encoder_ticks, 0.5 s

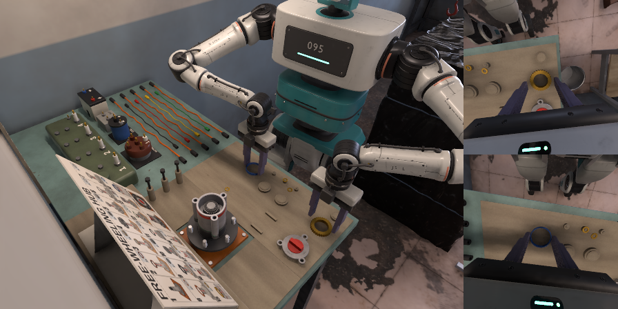R joints 68 30 -100 125 62 -85 104, 281 -81 829, 0 0 -100, 10 100 0, 58. L joints 72 57 -96 126 69 -79 66, 338 222 849, 0 0 -100, 9 100 0, 71. Torso joints 408. Base. Camera 919 358 1602, -56 -47 -68, -65 76 1
2820,2386,912,3475,2752,1080,3234,58,2865,2702,956,3479,2834,1151,2794,71,408,0,0,2048

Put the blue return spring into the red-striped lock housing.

2911,2377,996,3469,2893,1027,3207,47,2864,2702,955,3478,2834,1151,2794,70,409,0,0,2048
